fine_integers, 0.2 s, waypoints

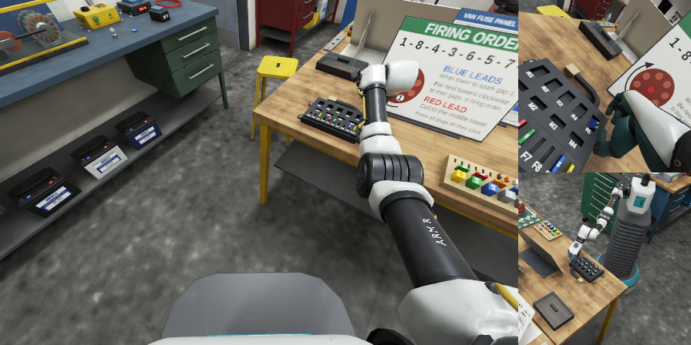R 712 -405 55, -1 0 -100, 92 -40 0, 18, tips 17 24 107, 17 70 108, 6 44 74, -10 41 66, -21 39 59. Base. Camera 103 -5 530, 59 -1 -81, -1 -100 0
71205,-40510,5452,-26232,-17247,79,1818,1725,2368,10688,1708,6994,10793,599,4378,7420,-977,4050,6638,-2120,3917,5947,0,0,0

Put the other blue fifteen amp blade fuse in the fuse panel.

71242,-40470,5323,-26139,-17354,74,1666,1710,2474,10675,1752,6740,10793,594,4369,7336,-979,4054,6598,-2090,3922,5923,-2,4,0
